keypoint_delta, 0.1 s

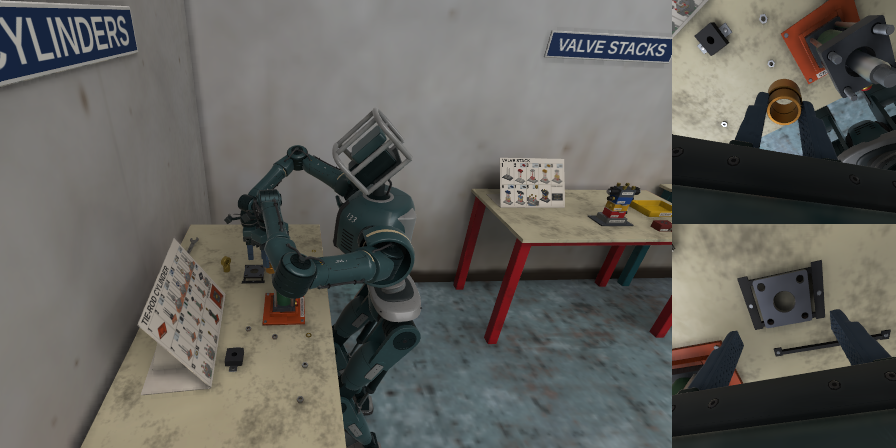R -298 846 1286, 1 100 0, -13 0 99, 92. L -167 679 976, 0 100 0, 63 0 78, 32. Base. Camera 967, 2 48 88, 100 -5 0

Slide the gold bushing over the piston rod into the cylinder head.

R500500500 L509471544501500493499500507 B500500500
